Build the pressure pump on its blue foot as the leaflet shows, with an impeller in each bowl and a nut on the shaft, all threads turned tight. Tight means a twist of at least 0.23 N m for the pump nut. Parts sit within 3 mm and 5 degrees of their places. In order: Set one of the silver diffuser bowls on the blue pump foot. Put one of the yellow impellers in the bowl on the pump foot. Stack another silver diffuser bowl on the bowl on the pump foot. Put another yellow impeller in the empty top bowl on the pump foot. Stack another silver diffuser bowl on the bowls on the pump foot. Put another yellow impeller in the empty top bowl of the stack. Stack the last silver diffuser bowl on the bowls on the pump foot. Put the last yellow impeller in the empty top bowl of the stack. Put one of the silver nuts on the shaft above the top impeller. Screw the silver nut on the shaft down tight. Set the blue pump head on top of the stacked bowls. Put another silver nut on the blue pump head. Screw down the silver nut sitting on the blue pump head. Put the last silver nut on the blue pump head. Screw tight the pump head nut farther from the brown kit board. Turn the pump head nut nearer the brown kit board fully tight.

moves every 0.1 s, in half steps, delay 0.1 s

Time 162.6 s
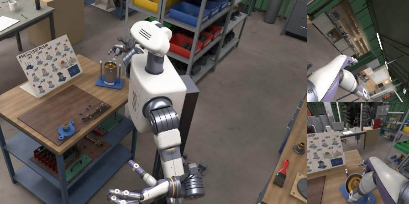C539 R458774696446581479464500593070t515488623i516602625m507543574r490540566l479539559e541747617 L499681382410485540541497591096t515512623i521394624m504394625r487393622l472396602e557765419

R491500476504490495500t500511501i499489500
R479500449508480490500t500516500i499488500
R469498422511472487500t500515499
R466498406512468483500t500511494i500490489
R462502399512466483500t500511487i501488482
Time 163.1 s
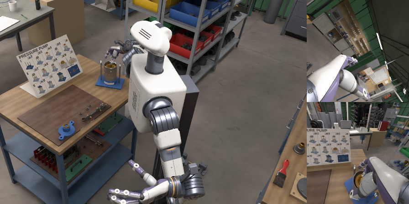C539 R454774685455586477450498587048t515504623i515590625m507543574r490540566l479539560e543747616 L499681382410485540541497591096t515512623i521394624m504394625r487393622l472396602e557765419

R459506400512464483500t501511485i502490484
R461516401514462484500t501511488i502491491
R461524401516462484500t501512494i501490498
R463536403516462484500i500495500
R465544408517462487500t500504499i500495500
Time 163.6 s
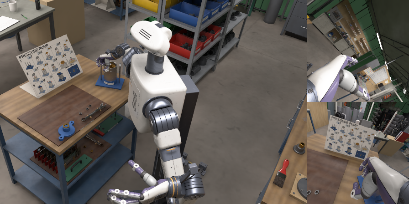C539 R445778659477595478425497566021t516521607i517571608m507543574r490540566l479539559e546746615 L499681382410485540541497591096t515512623i521394624m504394625r487393622l472396602e557765419

R466554413516464489500
R467560415518464489500
R469562416518464489500i500499500
R470564418518464489500t501502500
R472568425520464492500t500499500i500499500
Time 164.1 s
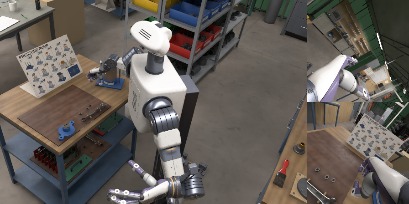C539 R437793638493599488408498538018t516523606i517568608m507543574r490540566l479539560e543748614 L499681382410485540541497591096t515512623i521394624m504394625r487393622l472396602e557765419

R478574440520466492500t501502499i501496499m500500499r500500499l500500499
R485580457519468494500t500502500i500499500m499500500r500500501l500499500
R490582472518470497500t500504499i500497499r500500499l500500499
R495572484515474499500t500501500i499502500r500500501l500500501
R497556489511480499500i500502500
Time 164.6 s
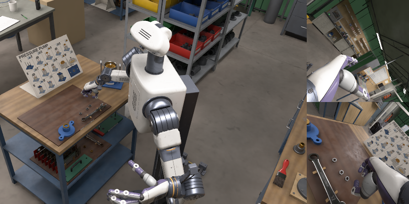C539 R432813626500600505400499510013t517526606i517566607m506543574r490540566l479539559e538752614 L499681382410485540541497591096t515512623i521394624m504394625r487393622l472396602e557765419

R500532494506490500500t500499501
hold
R500502500500500500500
hold
hold
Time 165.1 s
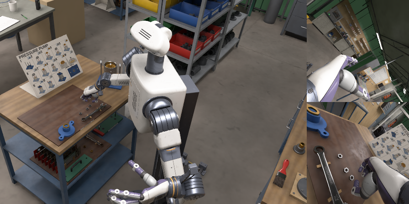C539 R432819625500600509400500503015t517526607i517568607m506543574r490540566l479539560e536753614 L499681382410485540541497591096t515512623i521394624m504394625r487393622l472396602e557765419

R500518500
R500536500500498500500
R500542500
R497530501
R500524500
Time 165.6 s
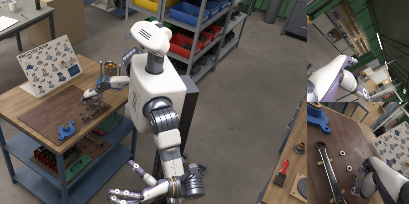C539 R432825625500600509400500502015t517526607i517568607m506543574r490540566l479539560e535754614 L499681382410485540541497591096t515512623i521394624m504394625r487393622l472396602e557765419

R500522500
R500514500
hold
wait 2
Rt501505500i500496501
hold
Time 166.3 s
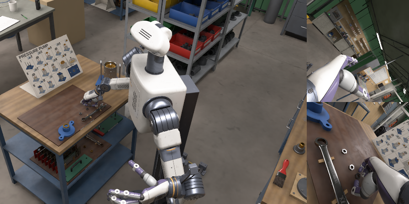C539 R432828625500600509400500502015t517526607i517568607m506543574r490540566l479539560e534755613 L499681382410485540541497591096t515512623i521394624m504394625r487393622l472396602e557765419

Ri500496501
R502502501501500498500i501495501
Rt500501500i501495500
Rt499497500i500495500
Ri500495500
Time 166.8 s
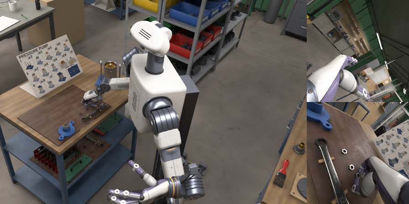C539 R432828625500600509400500502007t518531607i518562608m506543574r490540566l479539560e534755613 L499681382410485540541497591096t515512623i521394624m504394625r487393622l472396602e557765419

Rt500500499i500499499r500500499l500500499
Rt501505498i501497498m501501498r500500497l500500498
Rt501506498i501497498m501500497l501500497
Rr500500497
Ri500496499m500500497r500500497l501501497
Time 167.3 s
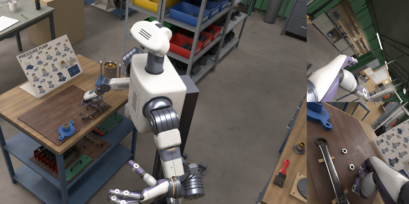C539 R432828625500600509400500502006t518531606i519560607m506544572r490540564l479539558e534755613 L499681382410485540541497591096t515512623i521394624m504394625r487393622l472396602e557765419

Rm500500497r500500497
Rm500500497r500500497l500500498
Rm500500497r500500497l500500498
hold
R497494501m500500497r500501497l500501498
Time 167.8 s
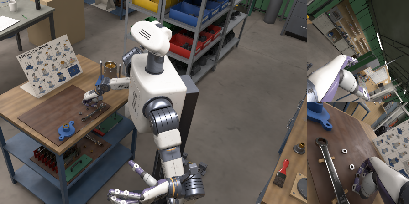C539 R432828625500600509400500502005t518532606i518560607m507543567r490540560l479540554e534755613 L499681382410484540541497591096t515512623i521394624m504394625r487393622l472396602e557765419

R497482501
R497460501
R500442500t499502499i501495498m500501498r499501499l500501498
R503422505
R504412512500498500500
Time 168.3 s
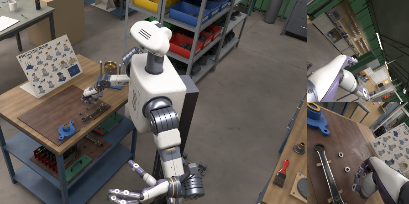C539 R432819625500600509400500502005t518532606i518560608m507544564r490541557l478541552e535753615 L499681382410485540541497591096t515512623i521394624m504394625r487393622l472396602e557765419

R510410528500496500500m500501499r500501499
R514414547500494500500e519442544
R518414559498492499500e519458525
R521416564498492499500e515488501
R522414566500492500500e507512485
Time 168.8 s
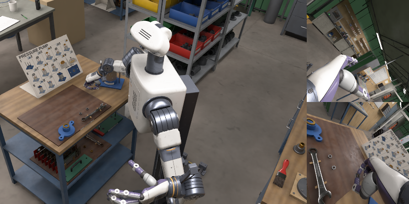C539 R435796636500600509400500498005t518532606i518560608m507545563r490542556l478541551e540742623 L499681382410485540541497591096t515512623i521394624m504394625r487393622l472396602e557765419

R524418567500492500500e496520486
R525422571500492500500e491504501
R525430578501492498500e484500510
R528448587501490498500e484492518
R532468595500490500500e485484525
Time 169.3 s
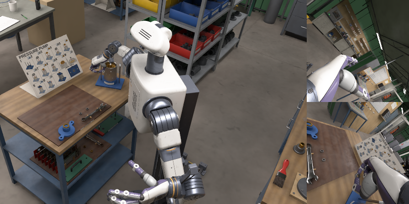C539 R442776654499600509400500490005t518532606i518560608m507545563r490542556l478541551e539743622 L499681382410485540541497591096t515512623i521394624m504394625r487393622l472396602e557765419

R536486602500492500500
R536498602500492500500
R536504602501492498500
R534508602501492498500t499502499i501494497r500501499
R532512599501492498500
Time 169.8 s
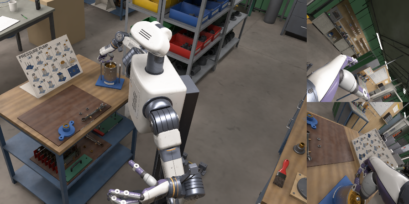C539 R451774680498600508402500482005t518532606i518560608m507545563r490542556l478541551e535739629 L499681382410484540541497591096t515512623i521394624m504394625r487393622l472396602e557765418

R530520588502494501500
R521530564
R515536539
R505524516501500498500
R503510505
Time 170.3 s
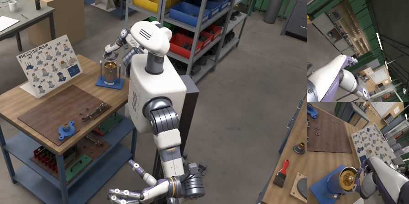C539 R457781697498600508402500479006t517532606i518560608m507545563r490543556l478541551e527735635 L499681382410485540541497591096t515512623i521394624m504394625r487393622l472396602e557765418

hold
hold
hold
R501510498
R501520498502500501500
R501524498
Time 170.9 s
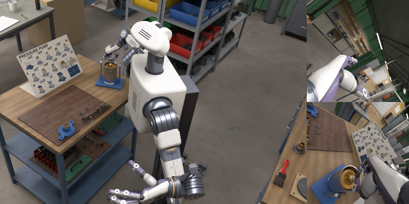C539 R457782697499600508402500478006t517532606i518560608m507545563r490543556l478541551e526736635 L499681382410485540541497591096t515512623i521394624m504394625r487393622l472396602e557765418

R501522498
R501518498
R500514500
R500510500
R500510500500504500500
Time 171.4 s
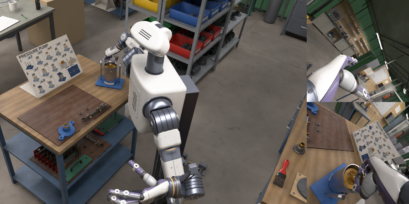C539 R457787697498600509402500478006t517532606i518560608m507545563r490543556l478541551e526738634 L499681382410485540541497591096t515512623i521394624m504394625r487393622l472396602e557765418

R502508501500520500500
R502502501500540500500
R503500499500558500500
R503502499500570500500
R503502499499576502500
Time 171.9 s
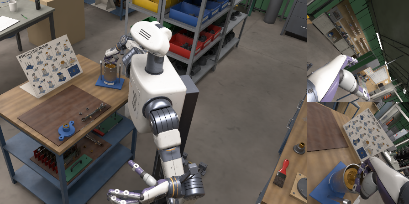C539 R457788697501600509400500510006t517532607i518560608m507545563r490543556l478541551e530741630 L499681382410485540541497591096t515512623i521394624m504394625r487393622l472396602e557765418

R503502499501578503500
R503502499502578501500
R503502499500578500500
R501502498500578500500
R501500498500578500500
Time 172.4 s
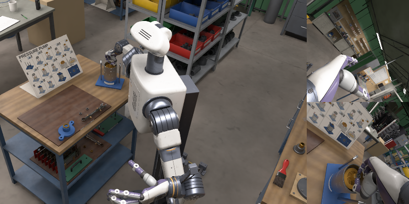C539 R458788697506600507429500570006t517532607i518560608m507545563r490543556l478541551e534747623 L499681382410485540541497591096t515512623i521394624m504394625r487393622l472396602e557765418

R501500498500578500500
R501502498500578500500
R501500498500578500500
R501500498500578500500
R501500498500578500500
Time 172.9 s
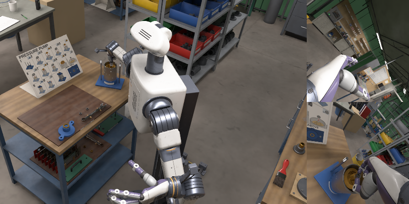C539 R458788696508600502489499599006t517532607i518560608m507545563r490543556l478541551e522756619 L499681382410485540541497591096t515512623i521394624m504394625r487393622l472396602e557765418

R501500498500576500500
R499500497499568497500
R499500497499554497500
R498496499500532500500
R500492500500512500500
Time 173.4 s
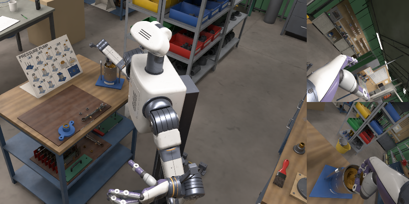C539 R458788696508600497544499590006t517532607i518560608m507545563r490543556l478541551e504759620 L499681382410485540541497591096t515512623i521394624m504394625r487393622l472396602e557765418

R500492500
hold
hold
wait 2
R501504498t500501499i500497498
R503510499t500501500i500499500
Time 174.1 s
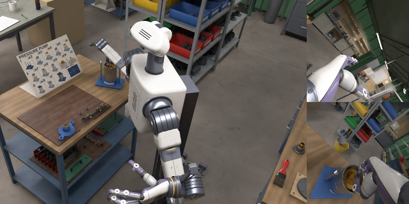C539 R458787696507600497546500589005t517532607i518560608m507545563r490543556l478541551e503759620 L499681382410485540541497591096t515512623i521394624m504394625r487393622l472396602e557765418

R503512499t500498500i500502500
R502510501498496499500t500495501i500504500
R499508502498478499500t500493501i499507500m500499503r500499502l500499501e528498499
R499502502500454500500t500496500m500499506r500498506l500498505e551496498
R502500501500432500500t500499499i499503500r500499504l500499504
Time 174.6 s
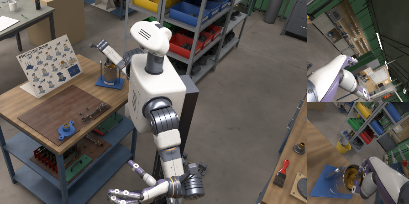C539 R458789696508600497537500593013t517527607i518565608m507544564r490542556l478541551e505759620 L498681382410485540541497591096t515512623i521394624m504394625r487393622l472396602e557765419

R502500501500420500500m500500506r500497504l500499503
R500498500502424501500m500500506r500499505l501499504
R499498502502438501500l501499504
R499500502500464500500l501500504
R499500502499486502500m499500501r500500502
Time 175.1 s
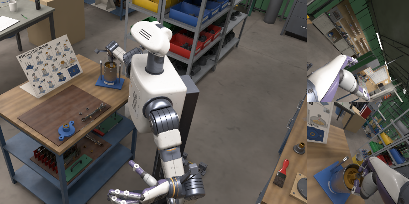C539 R458788696509600503478499597014t517527606i517567608m507544573r490540564l479539558e521757619 L499681382410484540541497591096t515512623i521394624m504394625r487393622l472396602e557765419

Rr500500501
Rm500500501
hold
hold
R489502496
R478502491499500497500
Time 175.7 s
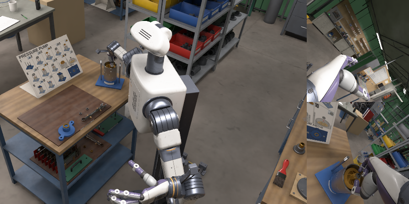C539 R458788696508600503475499597014t517527606i517567608m507544574r490540566l479539560e523756618 L499681382410485540541497591096t515512623i521394624m504394625r487393622l472396602e557765419

R485502476e501502498
R501500466
R512500483
R515500507i500499500
R522502518
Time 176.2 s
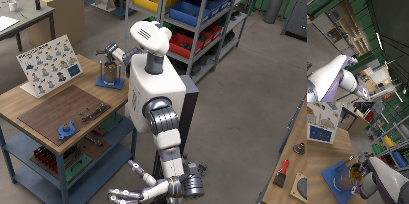C539 R456789692509600502475500597014t517527606i517568608m507544574r490540566l479539560e523757617 L498681382410485540541497591096t515512623i521394624m504394625r487393622l472396602e557765419

R529502514t501500500
R534500501
R530500493i500497499
R510500522
R488500555i501496498
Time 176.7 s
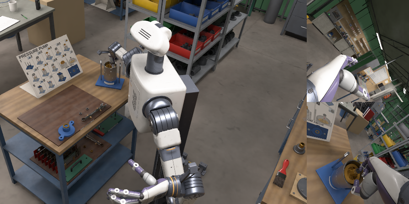C539 R462789694509600502475500597015t518527606i517569609m507544574r490540566l479539560e526757616 L499681382410485540541498591096t515512623i521394624m504394625r487393622l472396602e557765419

R479500544i500499499
R482502509i500501500
R481500487t501501500i500501501
R473498487t503501500
R467500498t504501500
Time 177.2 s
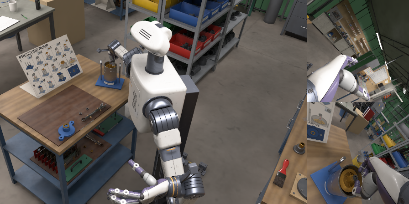C539 R460789700509600502475501597014t514526606i517567607m507544574r490540566l479539560e522755620 L499681382410484540541498591096t515512623i521394624m504394625r487393622l472396602e557765419

R467500504t505502499
R484502480
R506504451t502504498e528514473
R520504460t500502499e531510477
R520496492t499500500
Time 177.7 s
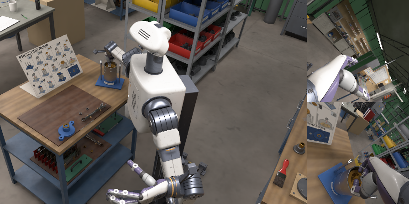C539 R455789694509600502475500597013t519528606i518567608m507544574r490540566l479539560e522757618 L498681382410485540541497591096t515512623i521394624m504394625r487393622l472396602e557765419

R522496511
R530500512i499498499
R532502500t499499500
R529500495i499496498
R510500522i500495498
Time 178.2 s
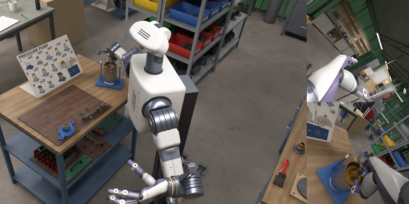C539 R460789694509600502475500597014t518528606i517569609m507544574r490540566l479539560e526756617 L498681382410485540541497591096t515512623i521394624m504394625r487393622l472396602e557765418

R488500555
R479500544i500499500
R483502507
R479500487i500501501
R473498487t503501500
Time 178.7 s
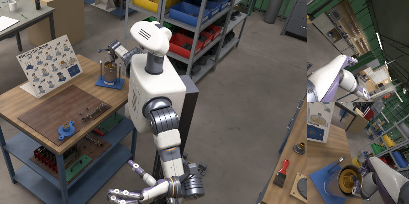C539 R460789700509600502475501597013t515527606i517565607m507544574r490540566l479539560e523755621 L498681382410485540541498591096t515512623i521394624m504394625r487393622l472396602e557765418

R467498498t505501500i500501500
R467500504
R482502479t506503499
R503504453t503504498
R520504460t500501499e531510477
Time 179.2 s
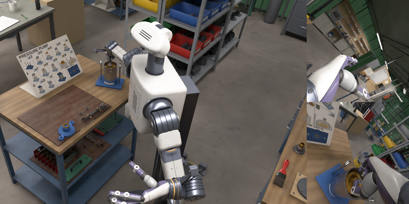C539 R454789697509600502475500597014t519527607i518567608m507544574r490540566l479539560e520756620 L499681381410485540541497591096t515512623i521394624m504394625r487393622l472396602e557765418

R520496492t499500500e516496495
R522496509t498499500e511492504
R528500511
R531502502i500496499
R529500495
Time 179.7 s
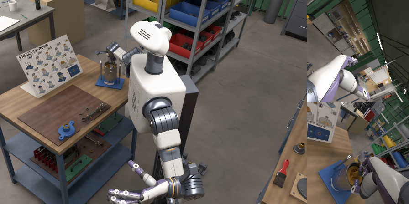C539 R459789694509600502475500597014t518528606i517570608m507544574r490540566l479539560e525756618 L498681382410485540541497591096t515512623i521394624m504394625r487393622l472396602e557765419

R511500523i500495499
R491500554i500495499
R480500542i500499499
R481504506i500501500
R479502487
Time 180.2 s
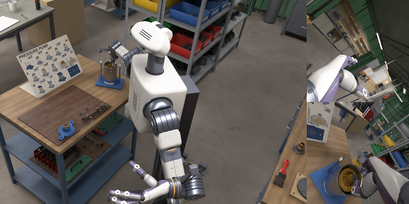C539 R460789700509600502475501597013t516526606i518565607m507544574r490540566l479539560e523754621 L499681381410484540541497591096t515512623i521394624m504394625r487393622l472396602e557765418

R473498487
R467500498t505500500
R467500504
R482502479t506503498
R504504451
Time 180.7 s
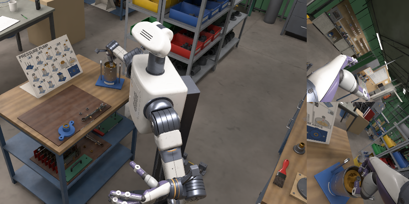C539 R456789698509600502475500597016t517525608i517566607m507544574r490540566l479539560e520755621 L499681381410484540541497591096t515512623i521394624m504394625r487393622l472396602e557765418

R519504462t500502499
R520496492t499500500
R523496512t498499501
R532500513500502500500
R534502501
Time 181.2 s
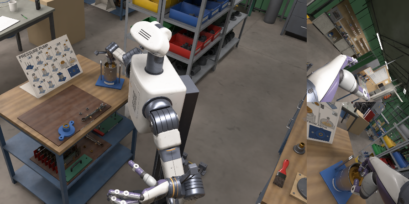C539 R457789693509600502474500597014t518528606i518569608m507544574r490540566l479539560e523757618 L498681381410485540541497591096t515512623i521394624m504394625r487393622l472396602e557765418

R531502496i499496499e524496491
R511502523
R491502554
R478500541i500499500
R481502506i500501500
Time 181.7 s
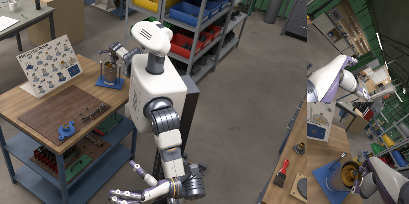C539 R461789699509600502475500597013t517527607i517566607m507544574r490540566l479539560e524755620 L499681381410484540541497591096t515512623i521394624m504394625r487393622l472396602e557765419

R481500487
R475500487
R466500499t505501499
R466500508
R480502498t506503498
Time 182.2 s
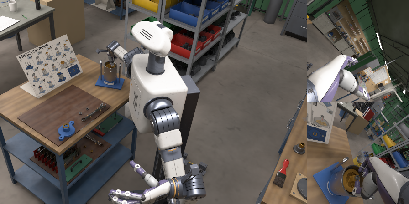C539 R458789698509600502475500597015t514525608i517567608m507544574r490540566l479539560e521755621 L500681381410484540541497591096t515512623i521394624m504394625r487393622l472396602e557765419

R499504485t504505497
R518504483t501502499
R526498492t499500500
R520496496t498499501
hold
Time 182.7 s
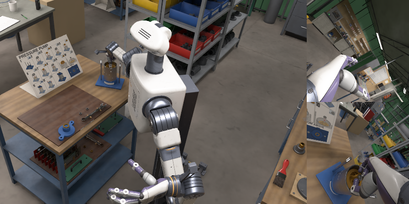C539 R457790696509600502475500597012t520528606i517567608m507544574r490540566l479539560e522756619 L499681382410485540541498591096t515512623i521394624m504394625r487393622l472396602e557765419

hold
Rt499500500
R499500502
R494498498
R482498496
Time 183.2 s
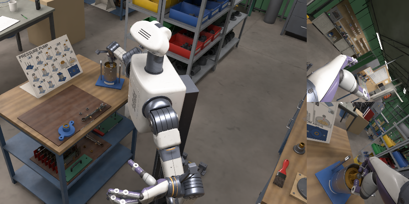C539 R458790696509600502475500597013t517528606i517567608m507544574r490540566l479539560e523756619 L498681382410485540541497591096t515512623i521394624m504394625r487393622l472396602e557765419

R481500487
R493502470
R507502473
R512498496
R518498515
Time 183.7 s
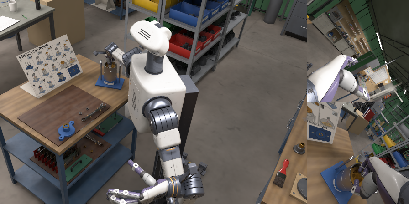C539 R456790692509600502475500597013t517528606i517567608m507544574r490540566l479539560e523757617 L498681382410485540541497591096t515512623i521394624m504394625r487393622l472396602e557765419

R526500517
R531498508
R537498496
R532498511e516492503
R520500549i498497501
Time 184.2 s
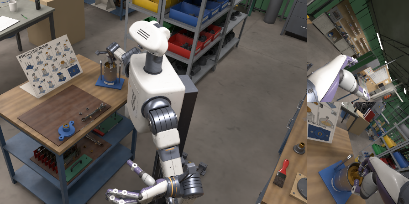C539 R458790693508600502474500597014t517528606i519569607m507544574r490540566l479539560e525757617 L497681382410485540541497591096t515512623i521394624m504394625r487393622l472396602e557765419

R510498558
R506496534
R501496511i496511504
R492496506i495514504
R483494513i495517504
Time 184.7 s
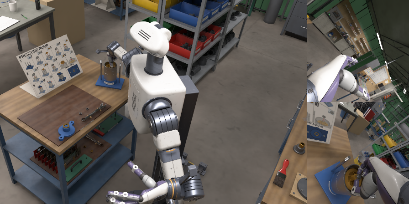C539 R458790697508600501475501597008t517526607i520555605m507544574r490540566l479539560e523755620 L498681381410485540541497591096t515512623i521394624m504394625r487393622l472396602e557765418

R475494523i494519503
R479494508i494521503
R489494471t501501499i493523503
R496496463i494520502
R512504483i500497500
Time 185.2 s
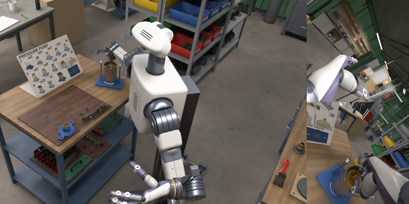C539 R456789695507600503475499597016t517527606i516573609m507544574r490540566l479539560e522756619 L499681381410484540541497591096t515512623i521394624m504394625r487393622l472396602e557765419

R519496506i501490499
R526496511i502489499
R526500504i501494499
R525504496
R514502509i500495499
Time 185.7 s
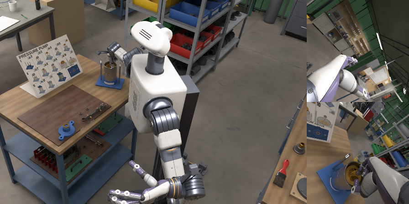C539 R460789694508600503475500597014t518528606i517570608m507544574r490540566l479539560e525756617 L499681382410484540541497591096t515512623i521394624m504394625r487393622l472396602e557765419

R498502544
R487500553
R482500522i500501500e485488518
R481500494t500501500i500501500
R475500485t502501500
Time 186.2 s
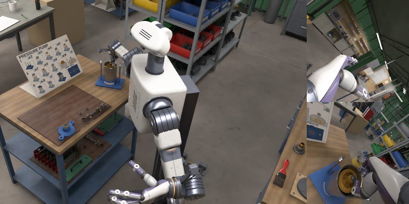C539 R460790701509600502475500597013t516526606i517565608m507544574r490540566l479539560e523754621 L499681382410484540541497591096t515512623i521394624m504394625r487393622l472396602e557765419

R467498491
R463498503t506500500
R469500492t508501500
R486502460t509503498
R501504454t508504497
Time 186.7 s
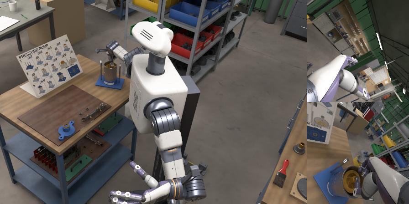C539 R456789698508600502475500597016t514524608i517566608m507544574r490540566l479539560e521755621 L500682381410484540541497591096t515512623i521394624m504394625r487393622l472396602e557765419

R515502480t500501499
R522496505t498500500
R528498511t497500501
R532502504
R530502493t499500500
